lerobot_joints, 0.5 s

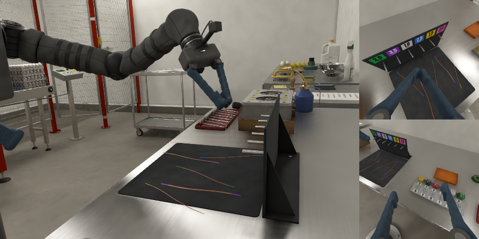R joints 41 91 -41 140 71 -60 -128, 494 -332 193, 74 18 -65, 37 -92 17, 124. L joints 69 21 -48 70 -144 88 -41, 761 82 163, 46 -42 -78, -75 -65 -9, 0. Camera 805 -610 299, -22 95 -25, 98 21 -5
{"right_j1.pos": 40.7, "right_j2.pos": 90.6, "right_j3.pos": -41.4, "right_j4.pos": 139.6, "right_j5.pos": 71.0, "right_j6.pos": -59.7, "right_j7.pos": -128.1, "right_grip.pos": 100, "left_j1.pos": 68.5, "left_j2.pos": 20.6, "left_j3.pos": -48.1, "left_j4.pos": 70.4, "left_j5.pos": -143.9, "left_j6.pos": 87.7, "left_j7.pos": -40.7, "left_grip.pos": 0}

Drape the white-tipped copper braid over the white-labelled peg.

{"right_j1.pos": 40.7, "right_j2.pos": 90.7, "right_j3.pos": -41.4, "right_j4.pos": 139.5, "right_j5.pos": 71.0, "right_j6.pos": -59.6, "right_j7.pos": -128.2, "right_grip.pos": 100, "left_j1.pos": 68.1, "left_j2.pos": 16.6, "left_j3.pos": -49.3, "left_j4.pos": 65.7, "left_j5.pos": -146.4, "left_j6.pos": 72.2, "left_j7.pos": -18.5, "left_grip.pos": 0}
